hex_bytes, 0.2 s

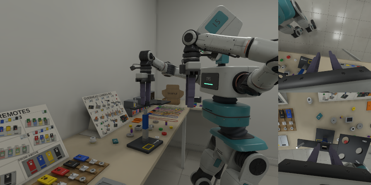R 36 168 925, -1 100 0, 58 0 81, 38. L 208 126 664, 0 100 0, -13 0 -99, 38. Base. Camera 429, 0 12 99, 100 0 0

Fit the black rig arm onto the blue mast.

7FE80383C800800800C84800800800800800800B44800800800
